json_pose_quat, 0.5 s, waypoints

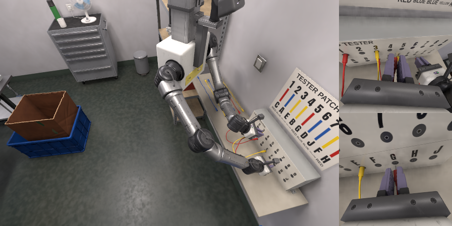R 714 -136 68, 56 68 -47, 77 -63 0, 11. L 582 -64 201, 75 47 -47, 54 -84 0, 11. Base. Camera 489 -759 1004, -40 49 -77, 79 61 -3
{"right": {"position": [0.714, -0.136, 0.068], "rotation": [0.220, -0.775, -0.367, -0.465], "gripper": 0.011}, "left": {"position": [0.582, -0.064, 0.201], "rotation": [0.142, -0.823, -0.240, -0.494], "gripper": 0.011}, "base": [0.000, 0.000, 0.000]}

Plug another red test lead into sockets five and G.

{"right": {"position": [0.722, -0.126, 0.067], "rotation": [0.221, -0.773, -0.367, -0.468], "gripper": 0.000}, "left": {"position": [0.582, -0.064, 0.202], "gripper": 0.000}}
